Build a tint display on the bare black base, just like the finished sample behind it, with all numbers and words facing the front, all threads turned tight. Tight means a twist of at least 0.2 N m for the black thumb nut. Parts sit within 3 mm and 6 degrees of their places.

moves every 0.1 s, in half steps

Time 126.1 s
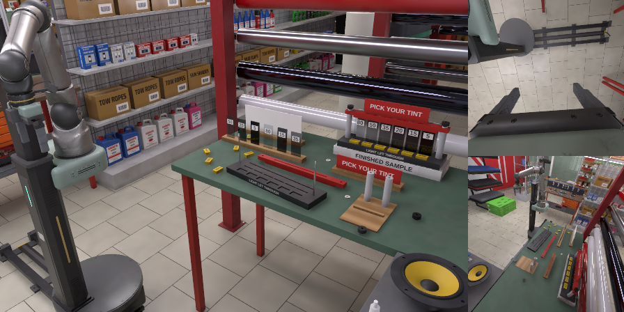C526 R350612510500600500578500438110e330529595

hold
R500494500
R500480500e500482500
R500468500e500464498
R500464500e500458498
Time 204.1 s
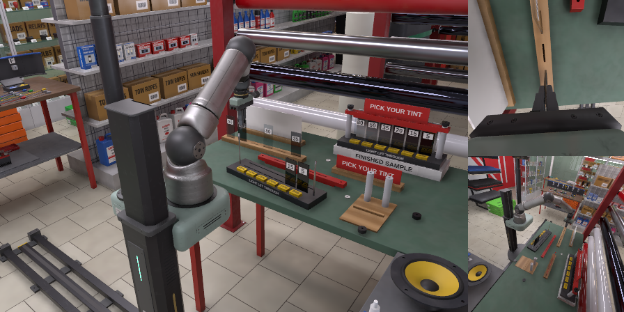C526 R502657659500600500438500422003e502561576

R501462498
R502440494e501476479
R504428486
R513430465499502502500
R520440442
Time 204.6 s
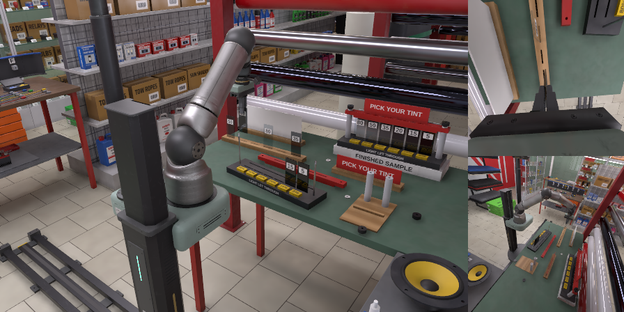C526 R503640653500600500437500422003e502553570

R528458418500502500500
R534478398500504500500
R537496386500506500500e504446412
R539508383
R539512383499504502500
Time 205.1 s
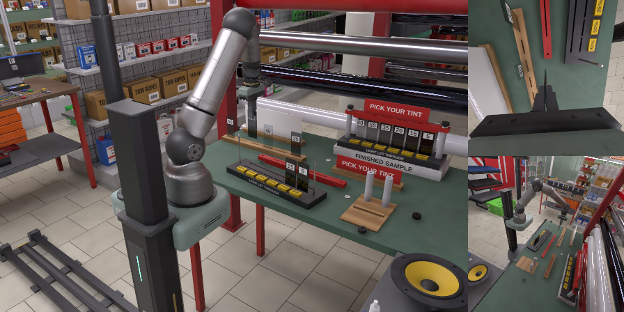C526 R513637624500600501434501425003e502538547

R538514384497506501500
R538516384498506499500
R538516384498504499500e481470433
R539514383499504502500e481476436
R540516385499504502500e475478442
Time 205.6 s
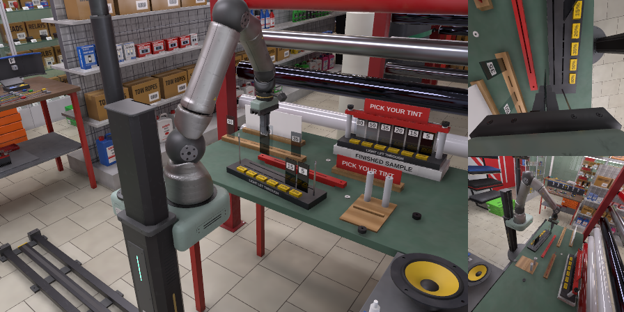C526 R524642592500600500431500428003e496528528

R538518384500504500500e473482450
R537520386498504499500e476484456
R537522390498504499500
R531526406
R520528439500502500500
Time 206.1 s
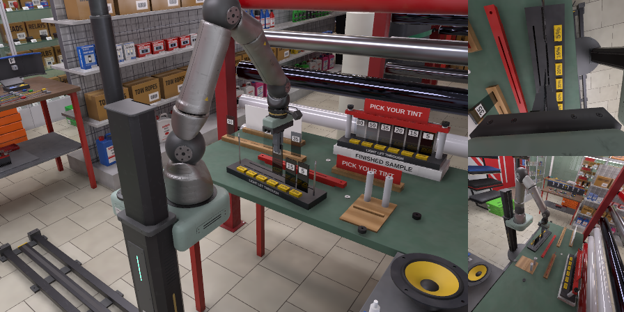C526 R533648564500600500429500430003e491525516

R511528471
R504518490
hold
R499500502
hold
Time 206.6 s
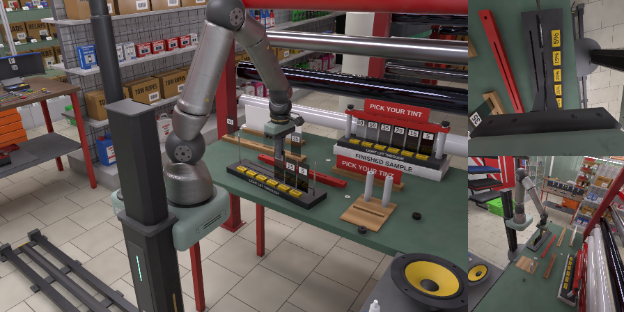C526 R534651562500600500428500430003e493526516

hold
R500500500
hold
R500504500
R501506498
R501512498
R500518500
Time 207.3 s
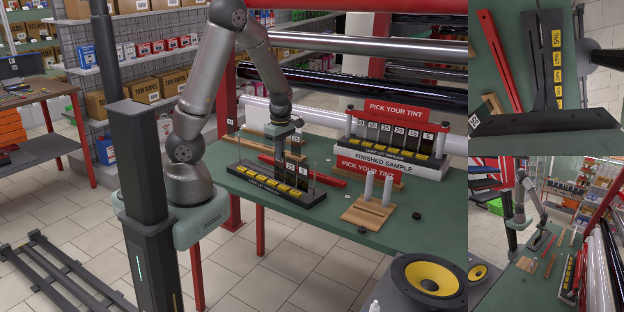C526 R534653562500600500428500430003e494526516

R499520502
R500518500
R500510500
R500504500
hold
hold
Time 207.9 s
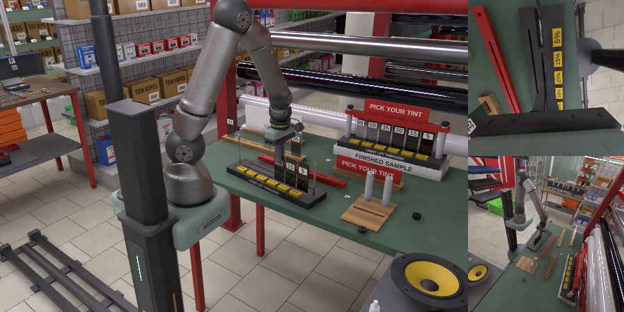C526 R534656562500600500428500430003e497527517

R500502500500500500515
hold
hold
hold
hold
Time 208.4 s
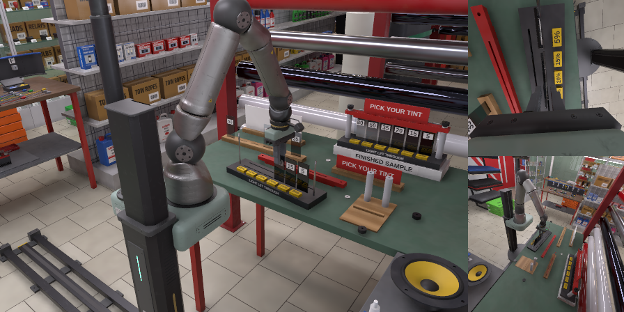C526 R534656562500600500428500430018e497528517

hold
hold
hold
R500478500
R502454501500500500510
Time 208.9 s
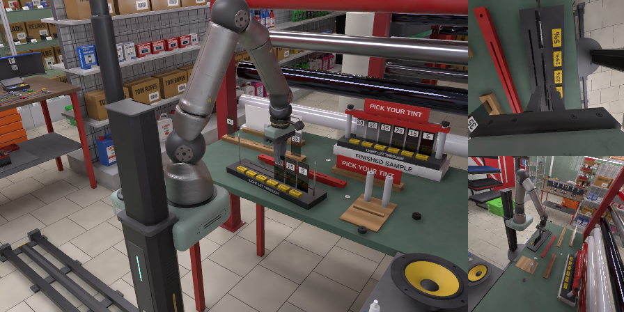C526 R534653562500600500428500430021e496527517

R503430507500498500500
R507420519
R517430544500496500500e485496498
R530452569499494502500
R542480593499494502500
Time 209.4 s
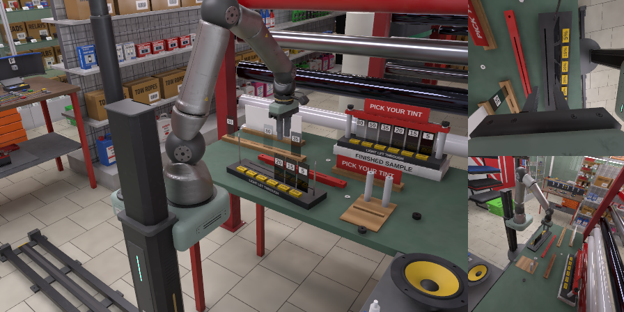C526 R539636573500600500431500428028e490525516

R547504613500492500500
R548522618500492500500
R550530619500492500500
R549534617501492498500e581568570
R544534609501492498500e568570569
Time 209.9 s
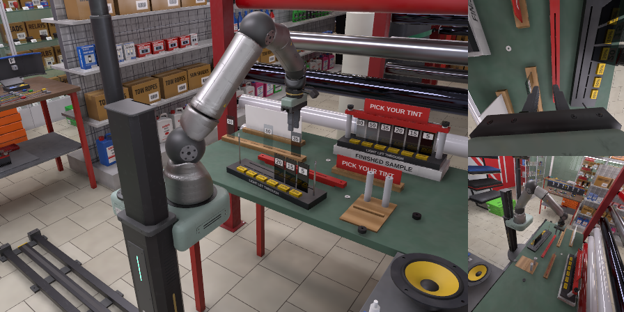C526 R551642602500600499436499423028e514540533

R535526584
R521518556
R512508526
hold
hold
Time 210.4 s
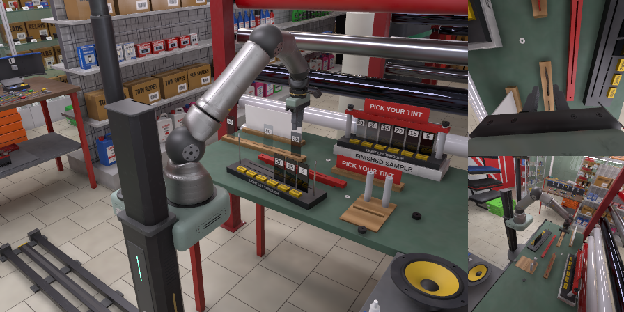C526 R556646616500600499437499422028e520549542

hold
R500522500
R501542498
R501552498
R500548500
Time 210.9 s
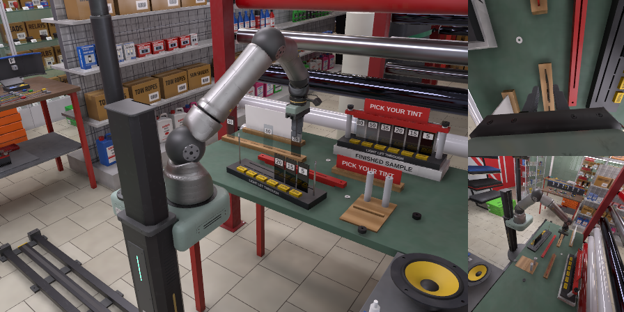C526 R556655615500600499437499422028e522551544

R499530502
R500512500
hold
hold
R500500500500498500472
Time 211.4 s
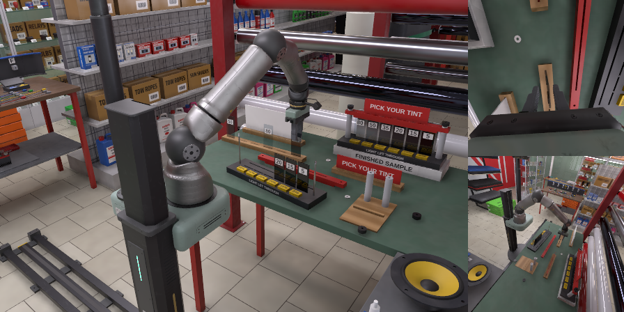C526 R556657615500600500438500422028e523553545

hold
hold
hold
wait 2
R500480500e499494490
R498458499
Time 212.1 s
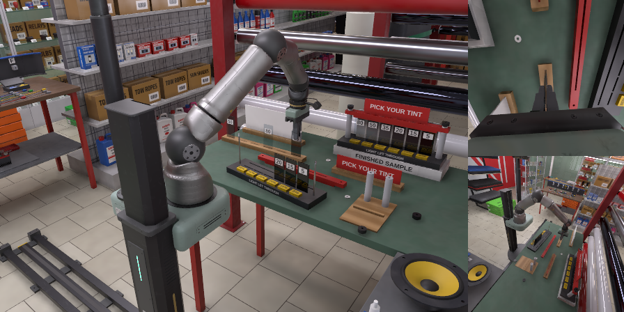C526 R556656615500600500438500421003e523552544

R494432491502502501500
R486418481500504500500
R470426457500504500500
R453446437500506500500e448440443
R439474414500508500500e439438435
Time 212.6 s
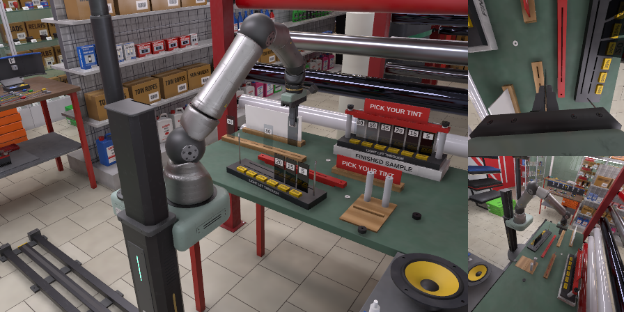C526 R552639609500600500436500423003e513539534

R429496400499508502500e428440438
R424514392499508502500e421446445
R426528393499508502500e422456455
R430540401499508502500e433468467
R438548415500506500500e453480477
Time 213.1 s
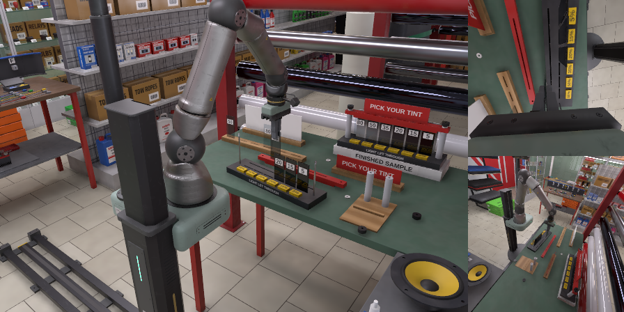C526 R530642579500600500430500429003e492526520

R461548446500504500500e485494490
R485542476
R496526495
R498510499
hold
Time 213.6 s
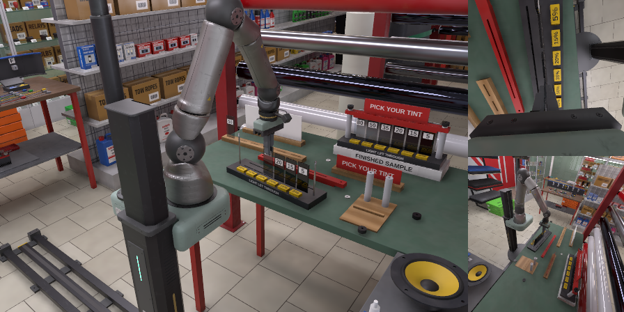C526 R525651571500600500428500430003e492526519

hold
hold
hold
R498498503493500493500
R493500507487500487500
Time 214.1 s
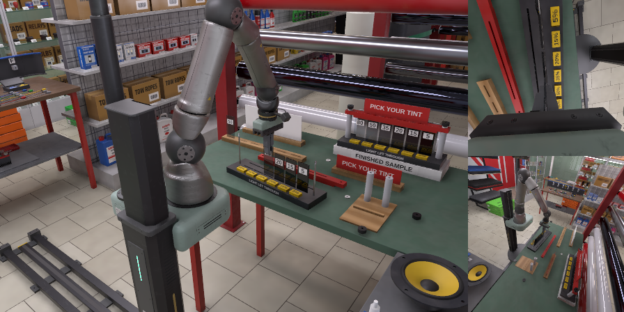C526 R524651572503600497428500430003e492526520

R493504507
R499506502497500498500
R499506502
R495504504502500501500
R501504498507500507500
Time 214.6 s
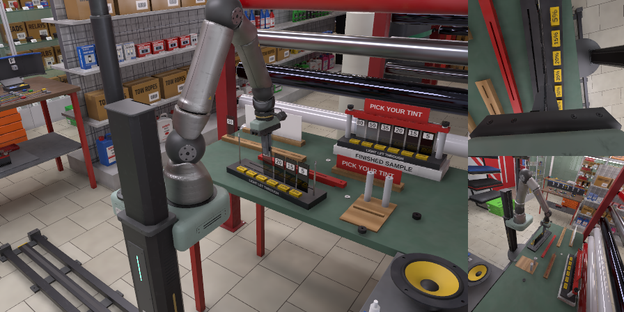C526 R524652572505600495428500430003e492526523

R507504493513500513500
R506506494511500509500
R501508498
R500514500500500500500
R500520500
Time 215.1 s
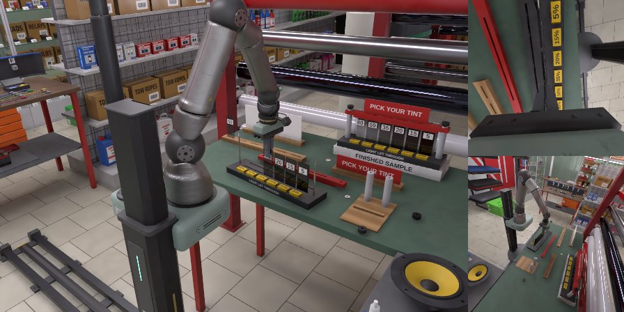C526 R525654571500600500428500430003e494527521

R500514500
R500504500
hold
hold
R500500500500500500515
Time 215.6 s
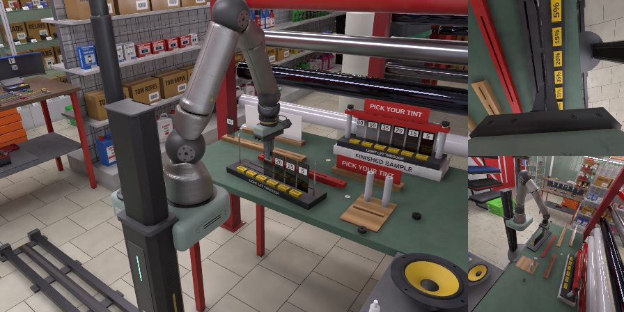C526 R525656571500600500428500430003e496527521

hold
hold
hold
hold
hold
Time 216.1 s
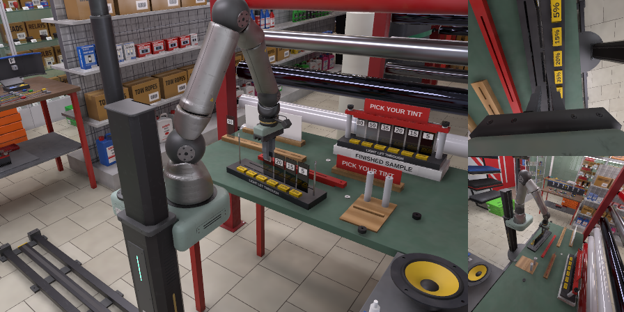C526 R525656571500600500428500430018e496527521

R500480500
R499458502500500500510
R495438511
R491428530
R477440562500498500500e478494505
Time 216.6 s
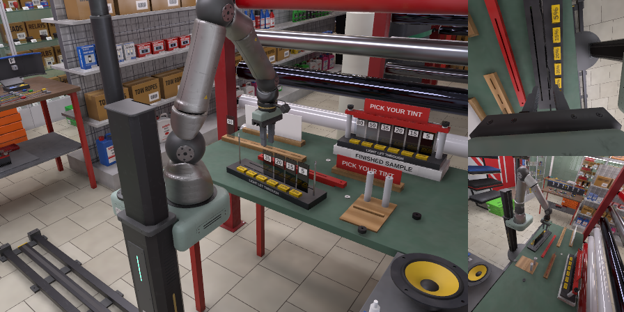C526 R524644574500600500428500430028e486524519

R463462595500496500500
R459484614499496502500
R455498619499494502500
R457508620500494500500
R456512621
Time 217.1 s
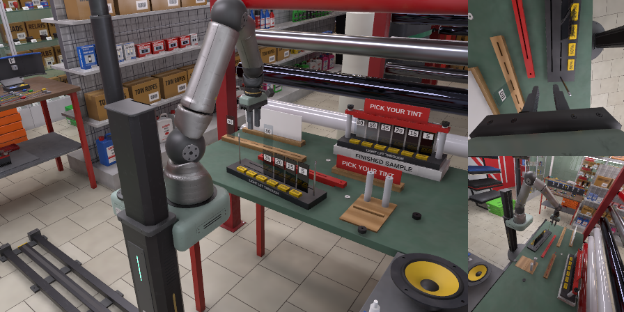C526 R513639604500600500431499427028e495529532

R454512620502496501500e538544581
R454510620502494501500e530548583
R457512620501494498500e519552590
R454512620501494498500e508556592
R455512619e498560593
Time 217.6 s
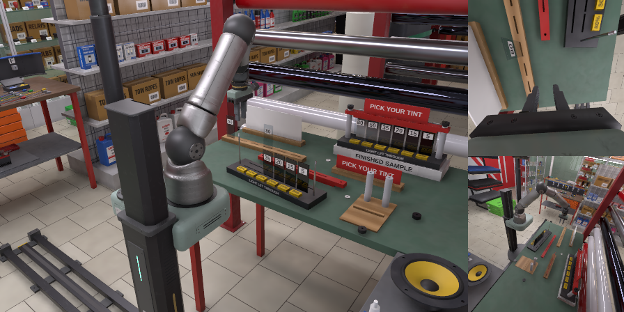C526 R499643640500600500435499424028e501543557

R455512619500496500500e488566594
R456512617500494500500e480570591
R458510611e474572585
R470508585503498499500e474558564
R482506555e480540539
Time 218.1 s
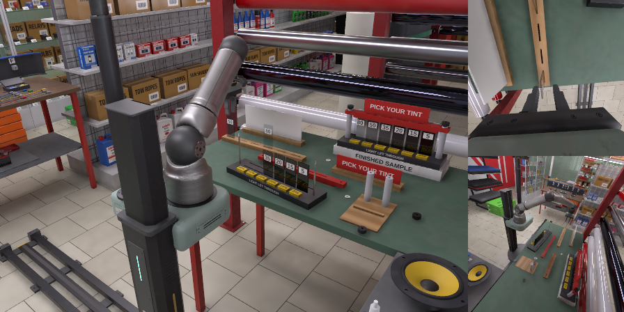C526 R488646668500600499437499422028e496561580

R491500525e491520518
Re498502503
R500500500
hold
R500504500
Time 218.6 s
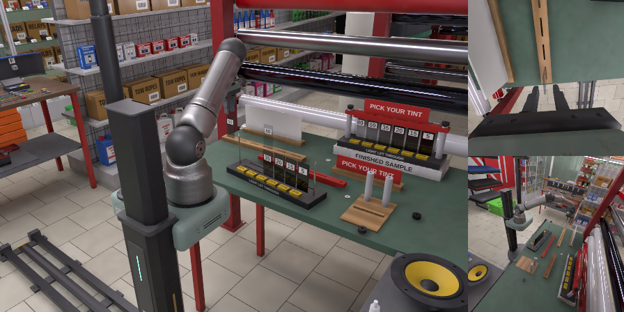C526 R488646670500600500438500422028e494564583

R500522500
R500542500
R501550503
R502546501
R500530500
